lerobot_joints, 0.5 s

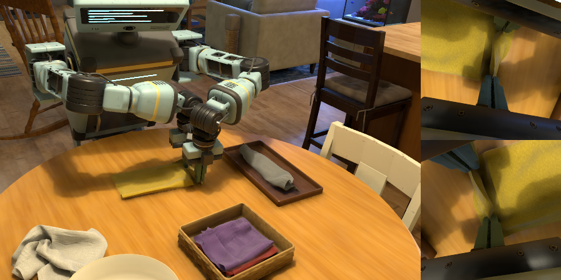R joints 133 -1 -104 94 96 -76 104, 431 83 18, 3 0 -100, -18 -98 0, 3. L joints 129 20 -101 88 101 -83 -120, 529 73 25, -11 0 -99, 11 99 -2, 3. Torso joints 293. Base. Camera 1450 -469 717, -75 47 -47, 51 86 5
{"right_j1.pos": 132.5, "right_j2.pos": -1.1, "right_j3.pos": -103.9, "right_j4.pos": 94.2, "right_j5.pos": 95.8, "right_j6.pos": -75.8, "right_j7.pos": 103.8, "right_grip.pos": 2, "left_j1.pos": 128.9, "left_j2.pos": 20.4, "left_j3.pos": -101.0, "left_j4.pos": 88.0, "left_j5.pos": 100.5, "left_j6.pos": -83.1, "left_j7.pos": -120.3, "left_grip.pos": 2, "t1.pos": 293.5, "forward.pos": 0.0, "left.pos": 0.0, "turn_left.pos": 0.0}

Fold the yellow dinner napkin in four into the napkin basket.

{"right_j1.pos": 136.9, "right_j2.pos": 0.3, "right_j3.pos": -100.2, "right_j4.pos": 97.3, "right_j5.pos": 97.0, "right_j6.pos": -79.4, "right_j7.pos": 99.4, "right_grip.pos": 3, "left_j1.pos": 132.2, "left_j2.pos": 20.3, "left_j3.pos": -98.8, "left_j4.pos": 89.3, "left_j5.pos": 101.3, "left_j6.pos": -85.8, "left_j7.pos": -116.4, "left_grip.pos": 0, "t1.pos": 293.6, "forward.pos": 0.0, "left.pos": -0.1, "turn_left.pos": 0.0}
